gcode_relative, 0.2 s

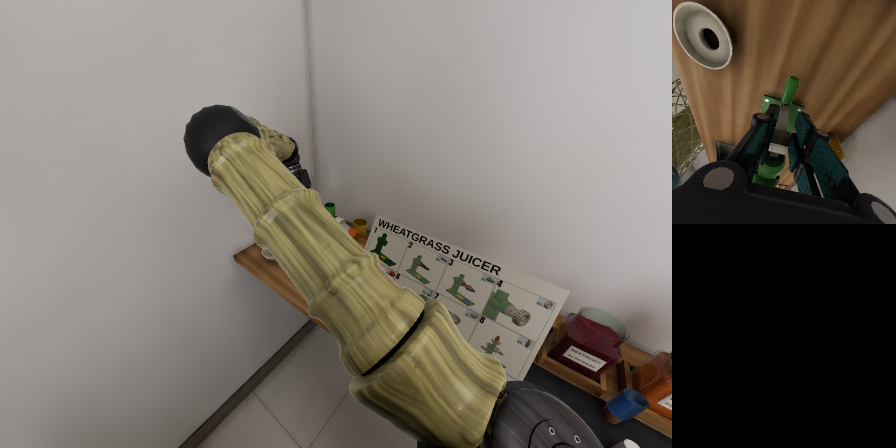R 815 -489 141, -37 -8 -93, 21 -98 0, 23. Base. Head -39 34. Camera 119 -56 636, 64 -52 -56, -63 -78 0

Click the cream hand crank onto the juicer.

G91 G1 X-4.2 Y-1.3 Z-0.7 A0.0 B0.0 C0.0 S0.9
